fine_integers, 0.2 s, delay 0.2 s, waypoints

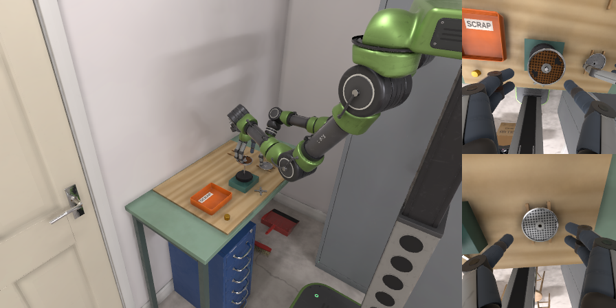R 595 -234 917, 0 0 -100, 0 -100 0, 83, tips 0 -51 146, 12 49 147, -12 49 147. L 595 -33 1044, 2 -1 -100, -1 -100 1, 80, tips 0 50 146, 12 -47 147, -12 -47 147. Base. Camera -57 962 1795, 50 -68 -53, -80 -60 2
59511,-23420,91729,-31404,74,-51,8260,0,-5071,14567,1152,4900,14658,-1152,4899,14659,59473,-3320,104353,31357,-107,298,7955,0,4966,14573,1151,-4683,14679,-1152,-4717,14680,0,0,0

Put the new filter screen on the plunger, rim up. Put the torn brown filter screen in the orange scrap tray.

59550,-23521,91737,-31441,51,9,8366,0,-5169,14541,1151,4930,14660,-1151,4930,14660,60746,-4688,104126,31389,-108,22,8426,0,5210,14564,1151,-5000,14680,-1152,-4958,14675,41,48,1
